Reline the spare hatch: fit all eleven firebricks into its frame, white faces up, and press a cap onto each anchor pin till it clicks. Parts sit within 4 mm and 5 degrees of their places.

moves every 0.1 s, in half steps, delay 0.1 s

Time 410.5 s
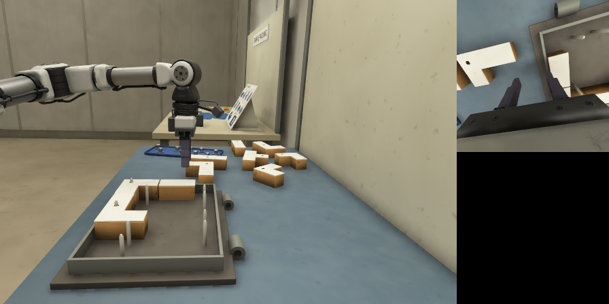C515 R476556448500600499503499400063e386507451

R525502621502506501500
R524504623503508499500
R522506622503508499500
R521508619503506499500
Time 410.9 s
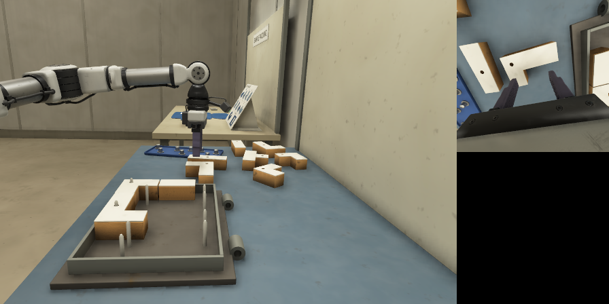C515 R481556473500600499498499400063e395508449

R522510606502506501500
R519510590502506501500
R513508567
R509506546503502499500
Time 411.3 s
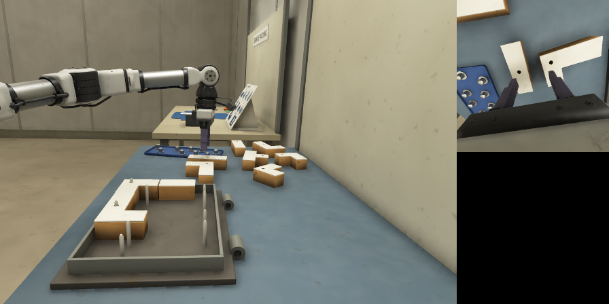C515 R485558492500600499494499400063e409509445

R505504523503502499500
hold
hold
hold
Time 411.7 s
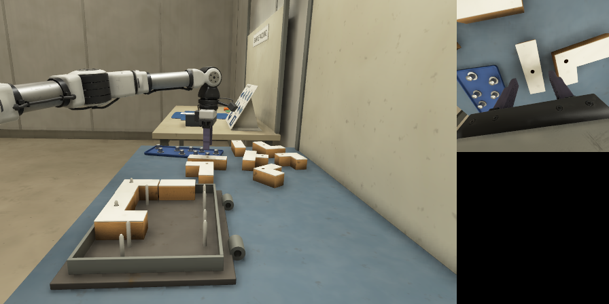C515 R486558495500600500493500400063e412510444

hold
R502514501
R502530501
R502540501
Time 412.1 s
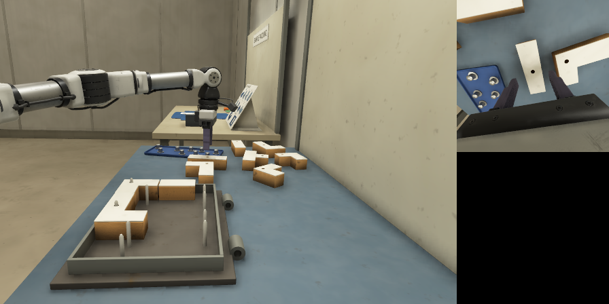C515 R486561495500600500493500400063e412511444

R502542501
R500536500
R500528500500500500460
R500518500500500500460
